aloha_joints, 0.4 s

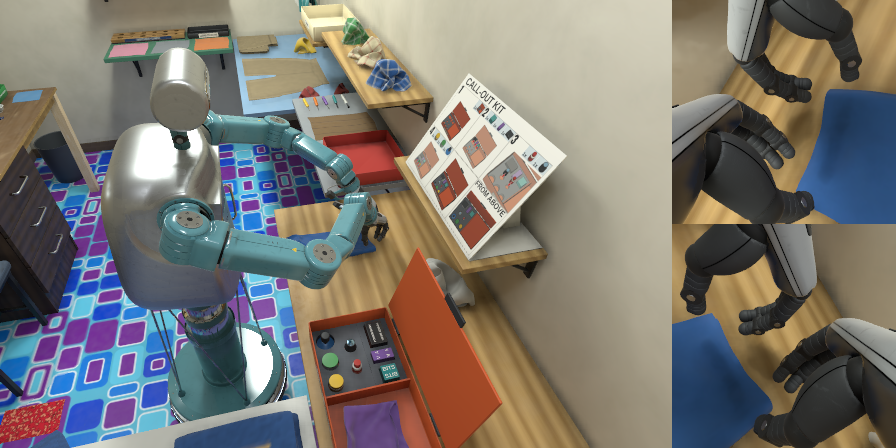R joints 75 13 -81 74 49 -60 37, 577 2 51, -8 -4 -100, 88 47 -9, 36, tips 15 22 124, 21 73 125, 4 72 125. L joints 73 29 -81 85 53 -57 32, 570 97 44, -9 4 -100, -87 47 9, 36, tips 15 -21 124, 21 -72 125, 4 -72 125. Torso joints 296. Base. Camera 234 -949 1012, 17 73 -66, 97 -23 0
[1.278, 0.511, -1.418, 1.485, 0.927, -0.993, 0.562, 0.38, 0.015, -0.021, 0.124, 0.021, -0.072, 0.125, 0.004, -0.072, 0.125, 1.304, 0.221, -1.419, 1.285, 0.855, -1.056, 0.654, 0.37, 0.015, 0.022, 0.124, 0.021, 0.073, 0.125, 0.004, 0.072, 0.125, 0.296, 0.000, 0.000, 0.000]

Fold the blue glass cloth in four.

[1.242, 0.490, -1.426, 1.443, 0.896, -0.952, 0.559, 0.38, 0.015, -0.021, 0.124, 0.021, -0.072, 0.125, 0.004, -0.072, 0.125, 1.260, 0.193, -1.431, 1.218, 0.820, -0.996, 0.642, 0.37, 0.015, 0.021, 0.124, 0.021, 0.072, 0.125, 0.004, 0.072, 0.125, 0.296, 0.000, 0.000, 0.000]
